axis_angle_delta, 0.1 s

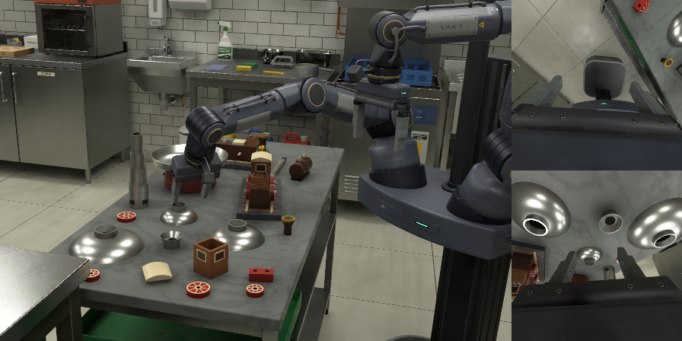R 681 -247 931, -6 -46 -89, 99 -13 0, 66. L 429 121 1131, 0 0 -100, 0 -100 0, 110. Base. Camera 1289 960 1441, -53 -79 -31, -84 54 3

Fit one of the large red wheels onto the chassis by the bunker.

right position: 2.1 5.4 -0.7; rotation: -0.28 -0.02 0.96 17.7
left position: 0.0 0.0 0.0; rotation: -0.47 -0.88 -0.03 0.1
base: 0.0 0.0 0.0
